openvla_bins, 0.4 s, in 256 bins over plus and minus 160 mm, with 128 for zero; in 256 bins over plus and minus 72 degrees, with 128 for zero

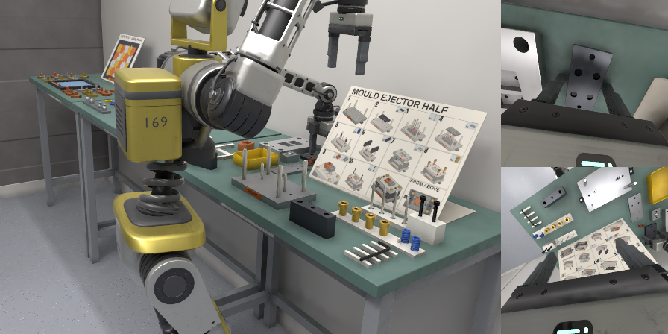R 226 -241 1168, -4 95 32, -38 -31 87, 110. L 234 -42 1652, -4 95 32, 50 30 -82, 73. Base. Camera 488, 4 -95 -32

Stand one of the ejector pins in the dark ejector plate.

128 128 128 128 128 128 255 128 128 128 128 128 128 107 128 128 128
